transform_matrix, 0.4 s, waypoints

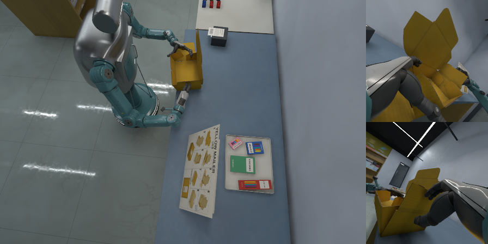R 545 -172 892, 2 84 -54, 41 49 77, 62, tips 15 8 124, 21 85 126, 4 86 125. L 470 107 848, 0 -99 -11, -99 2 -17, 96, tips 15 36 106, 21 -130 107, 7 -130 108. Base. Camera 646 -769 1920, -7 35 -93, 99 13 -3
right matrix: -0.910 0.414 0.021 0.545 0.240 0.487 0.840 -0.172 0.338 0.769 -0.542 0.892; gripper: 0.062; thumb: 0.015 0.008 0.124; index: 0.021 0.085 0.126; middle: 0.004 0.086 0.125
left matrix: -0.168 -0.986 0.002 0.470 -0.113 0.018 -0.993 0.107 0.979 -0.167 -0.114 0.848; gripper: 0.096; thumb: 0.015 0.036 0.106; index: 0.021 -0.130 0.107; middle: 0.007 -0.130 0.108
base: 0.000 0.000 0.000

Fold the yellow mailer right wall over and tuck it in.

right matrix: -0.922 0.385 -0.033 0.573 0.185 0.515 0.837 -0.171 0.340 0.766 -0.546 0.891; gripper: 0.063; thumb: 0.015 0.009 0.124; index: 0.021 0.085 0.125; middle: 0.004 0.085 0.125
left matrix: -0.096 -0.989 0.109 0.475 -0.105 -0.098 -0.990 0.097 0.990 -0.106 -0.095 0.837; index: 0.022 -0.131 0.106; middle: -0.001 -0.129 0.110
